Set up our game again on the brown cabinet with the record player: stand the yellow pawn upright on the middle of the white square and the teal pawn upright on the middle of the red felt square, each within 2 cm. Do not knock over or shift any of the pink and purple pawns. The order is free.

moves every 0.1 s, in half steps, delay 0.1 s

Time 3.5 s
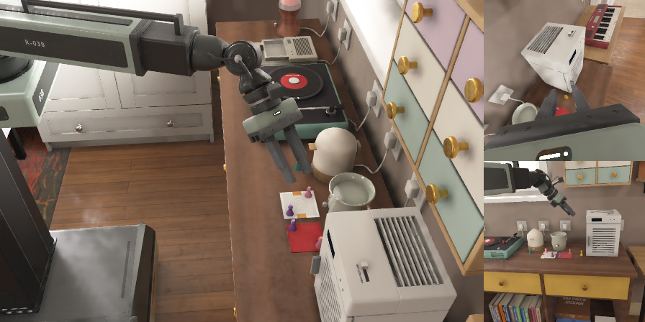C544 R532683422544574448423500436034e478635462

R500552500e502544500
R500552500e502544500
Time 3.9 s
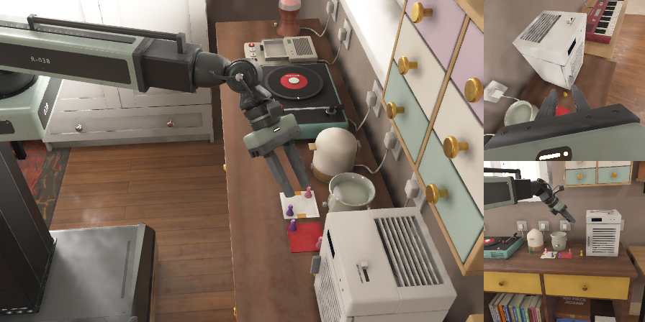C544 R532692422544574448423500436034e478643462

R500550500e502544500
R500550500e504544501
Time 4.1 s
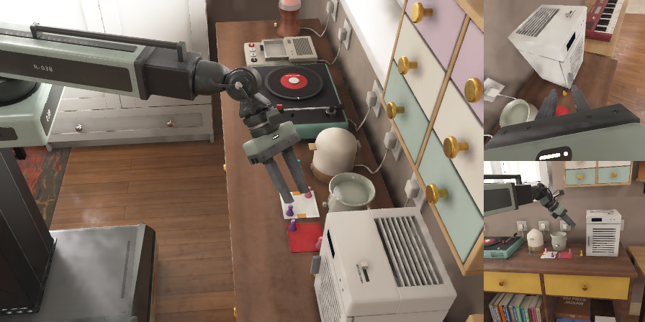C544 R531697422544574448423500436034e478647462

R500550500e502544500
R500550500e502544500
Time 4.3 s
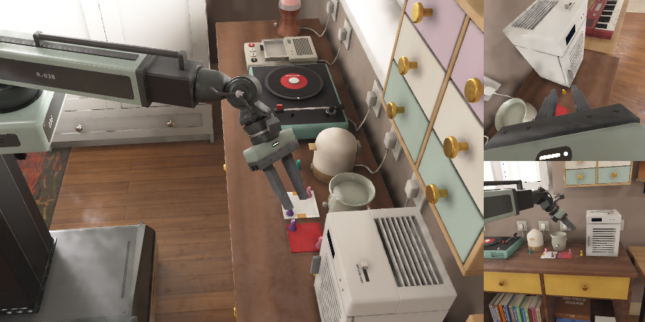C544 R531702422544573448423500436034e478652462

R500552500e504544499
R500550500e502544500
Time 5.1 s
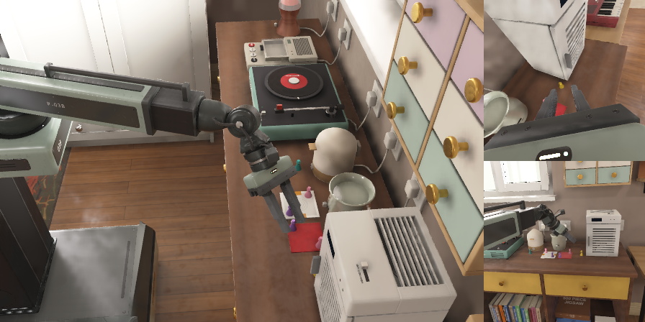C544 R531723422544573448423500436034e478675462

R500544500e500544502
R500538500e497544506
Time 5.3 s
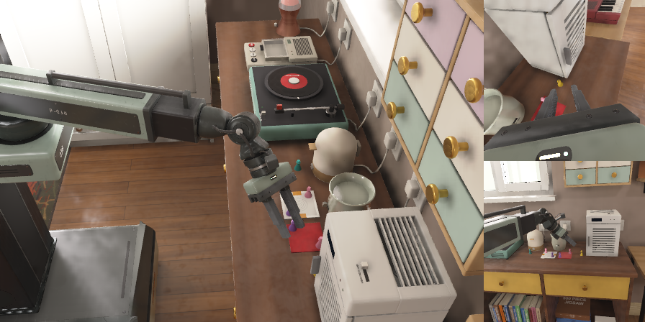C544 R531728422544573448423500436034e477680463

R500528500e499530504
R500514500e500516502
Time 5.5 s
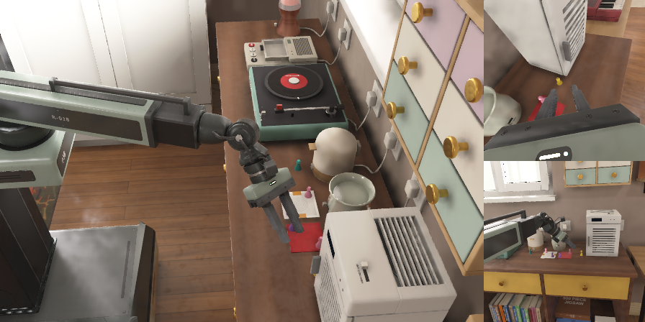C544 R531731422544572447423500436034e477682463

hold
hold
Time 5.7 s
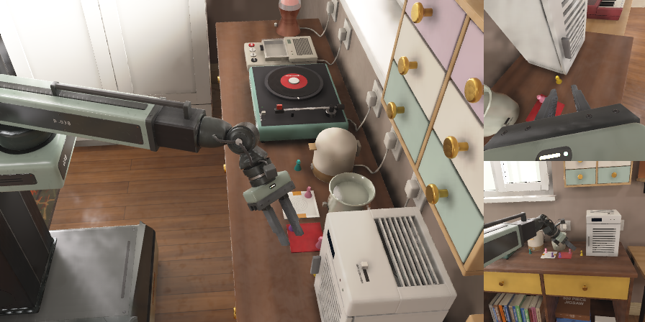C544 R531733422545572447423500436034e477684463

hold
R502502498
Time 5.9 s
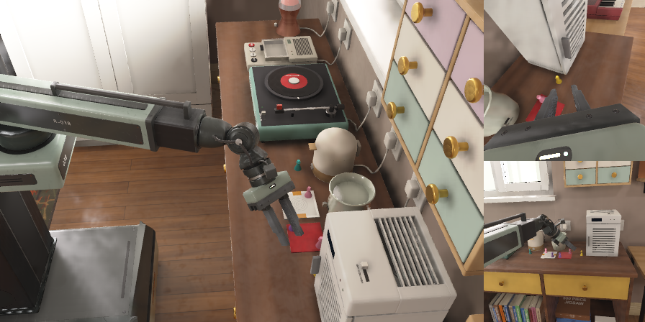C544 R531733422545572447423500436034e477684463

R523508484504500503500
R544514469507500507500
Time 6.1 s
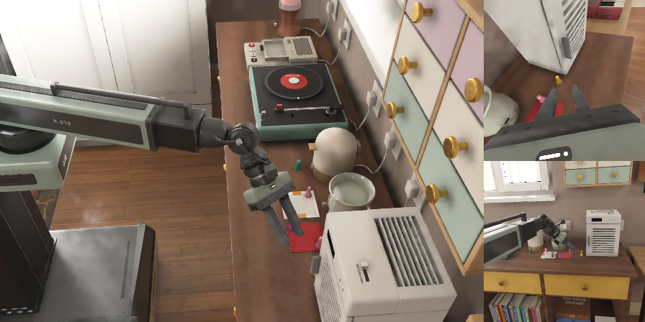C544 R533733420544573448423500436034e479684461

R562522456511500510500
R565528452514500512500
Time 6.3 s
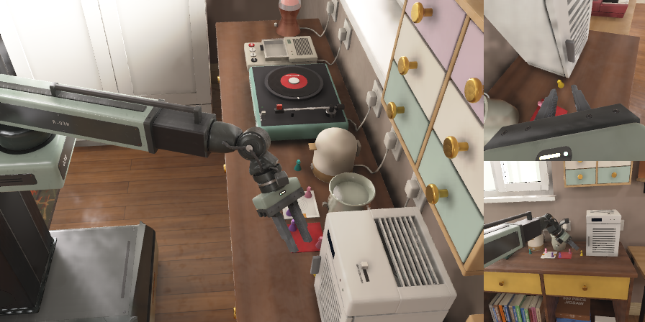C544 R540736416541577451423500436034e488684455

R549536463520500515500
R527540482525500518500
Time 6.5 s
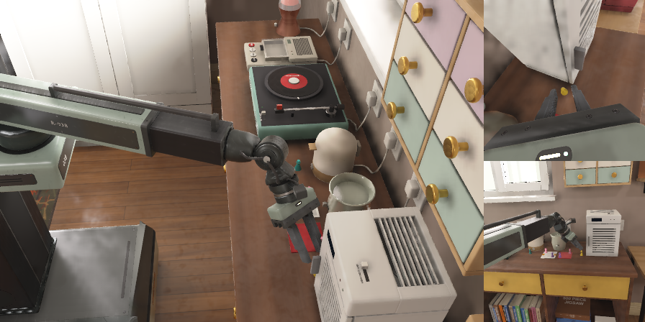C544 R546740411536582456423500436034e497684448

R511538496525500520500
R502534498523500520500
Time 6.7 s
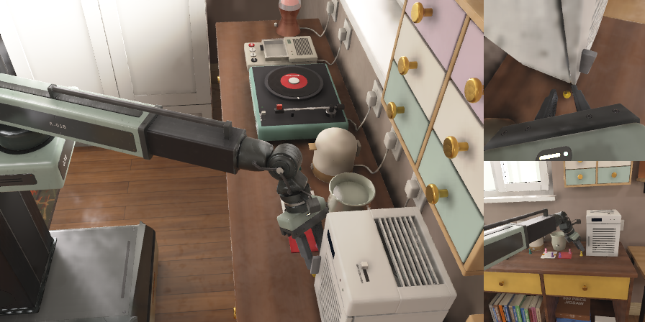C544 R547744410530589464423500436034e503684442

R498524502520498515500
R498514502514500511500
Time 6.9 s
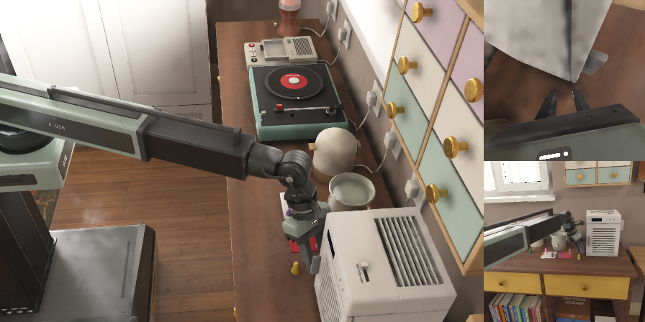C544 R547746410525592470423500436034e506684440

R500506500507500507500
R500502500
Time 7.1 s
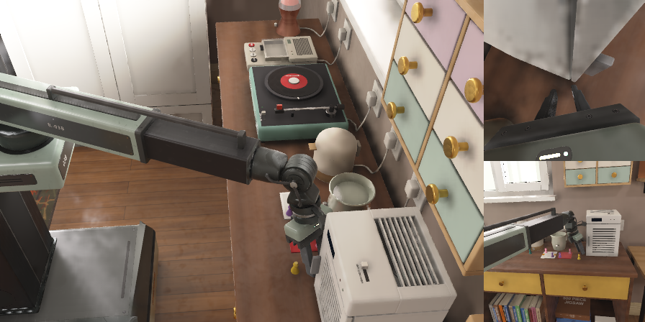C544 R547747411522594474423500436034e508684437

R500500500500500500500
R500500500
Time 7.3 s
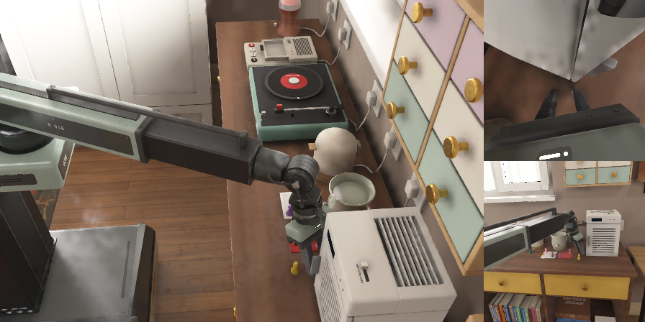C544 R547747411521594474423500436034e509684437

R500500500
R500494500495500495500
R500488500489500490500
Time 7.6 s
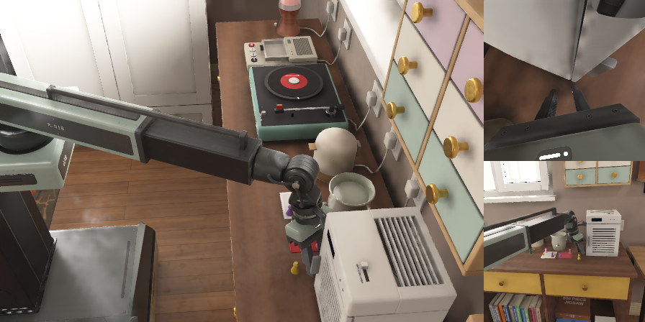C544 R547747411522594474423500436034e509684437

R498478500482500485500
R498470500477500482500
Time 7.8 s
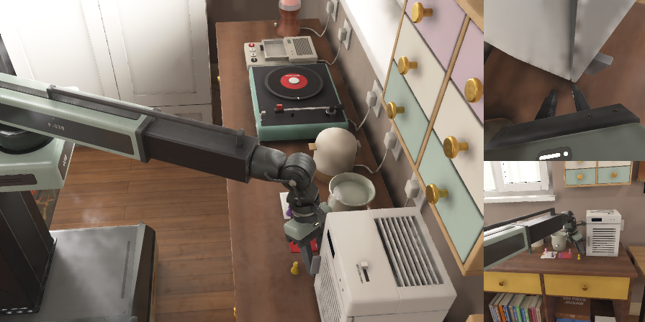C544 R547746411525592471423500436034e507684439

R491464503475496480500
R481462505477492480500
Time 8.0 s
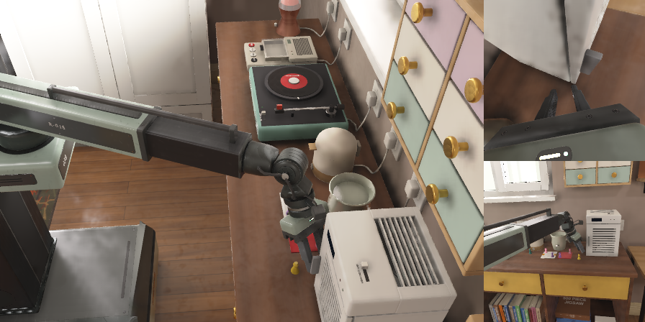C544 R547742411532586461424500436034e499684446

R454472509484484485500
R435484514491478490500
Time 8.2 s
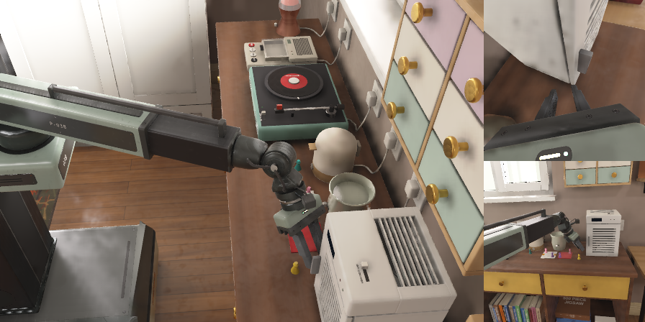C544 R544738411540581456426500433034e490684449

R441496513498480498500
R464506510503488505500
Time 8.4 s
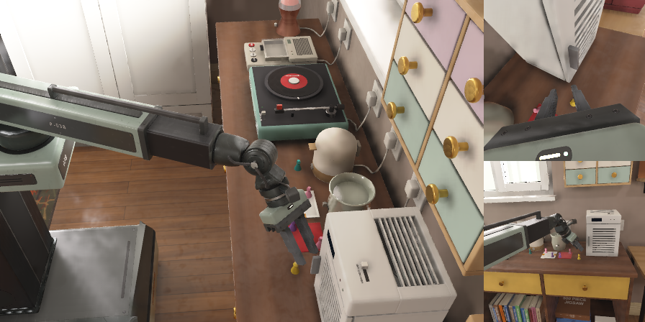C544 R536737413546579458432500427034e480685449

R485508504503494505500
hold
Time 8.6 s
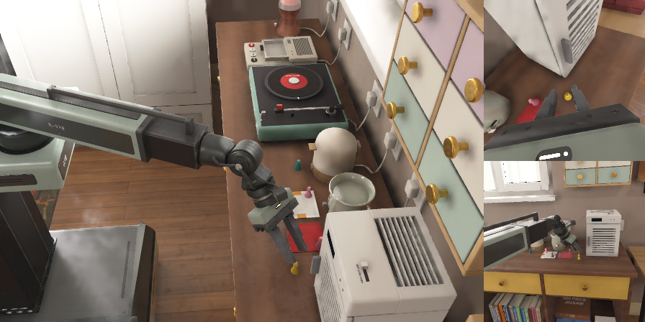C544 R534738414546580460435500424034e479684449

hold
R500500500
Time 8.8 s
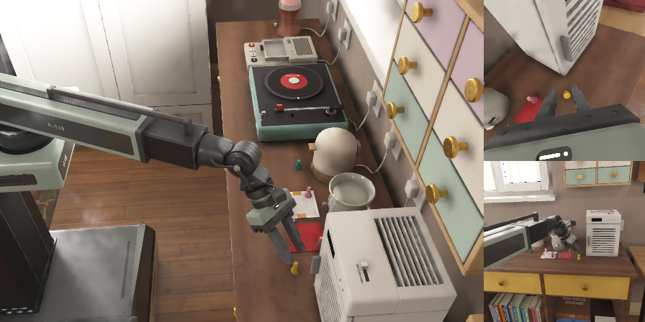C544 R533738414546580461435500424034e479685448

R500502500502500502500
R500510498507500507500
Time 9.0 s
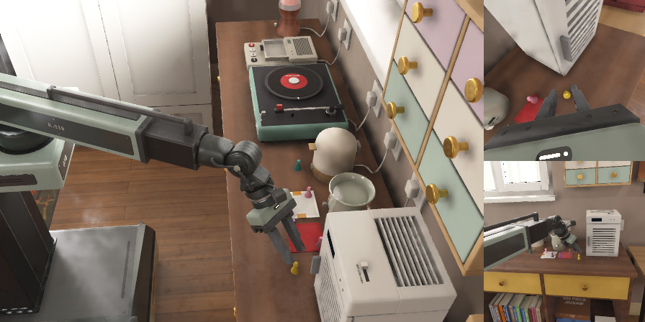C544 R533738414546580461435500424034e479685448

R503520496512500512500
R503528494515500519500
